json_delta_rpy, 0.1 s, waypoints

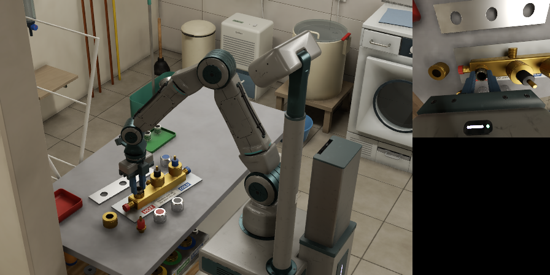R 477 114 75, -1 0 -100, -17 -99 0, 26. Base. Camera -638 1404 1387, 46 -70 -55, -84 -55 0

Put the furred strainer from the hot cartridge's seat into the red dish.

{"arm": {"position": {"x": 1.9, "y": 1.3, "z": 28.8}, "rotation": {"roll": 0.1, "pitch": 0.1, "yaw": 0.7}, "grip": 0.20}}
